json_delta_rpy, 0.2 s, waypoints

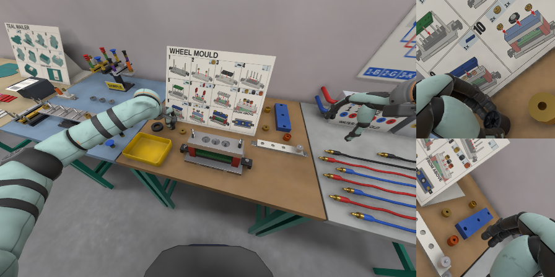R 437 -333 1051, 0 0 -100, 100 0 0, 65, tips 12 0 104, 20 78 105, 5 78 105. L 618 167 875, 0 0 -100, -100 9 0, 20, tips 12 -24 104, 20 -57 105, 5 -57 105. Base. Head 1 39. Camera 179 0 1303, 64 1 -77, 1 -100 0

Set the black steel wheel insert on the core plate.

{"right": {"position": {"x": -0.6, "y": 0.7, "z": -0.1}, "rotation": {"roll": 0.2, "pitch": 0.0, "yaw": -0.1}, "index": {"index_x": 0.1, "index_y": 0.2, "index_z": 0.0}, "middle": {"middle_x": 0.0, "middle_y": -0.2, "middle_z": 0.0}}, "left": {"position": {"x": 0.0, "y": 0.0, "z": 20.0}, "rotation": {"roll": 0.3, "pitch": 0.1, "yaw": -0.1}, "grip": 0.07, "thumb": {"thumb_x": 1.0, "thumb_y": -12.1, "thumb_z": -3.0}, "index": {"index_x": -0.9, "index_y": 7.3, "index_z": -1.8}, "middle": {"middle_x": -0.1, "middle_y": 4.3, "middle_z": -1.6}}, "base": {"forward": -0.1, "left": 0.1, "turn_left": 0.0}, "head": {"pan": 0.1, "tilt": 0.0}}
